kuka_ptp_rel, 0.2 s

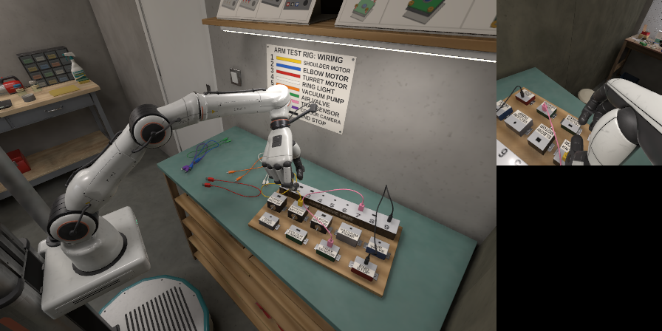R joints 5 46 52 -81 122 107, 711 -239 173, 23 -33 -92, -83 -55 -1, 10, tips 25 44 154, 25 90 157, 9 62 105, -14 57 94, -30 56 85. Torso joints 504. Base. Camera 275 -701 731, 38 70 -60, 85 -52 -7

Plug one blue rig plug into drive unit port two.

PTP_REL {A1 -2.16, A2 -1.76, A3 3.58, A4 0.89, A5 -0.17, A6 2.93}
GRIP(10.9)
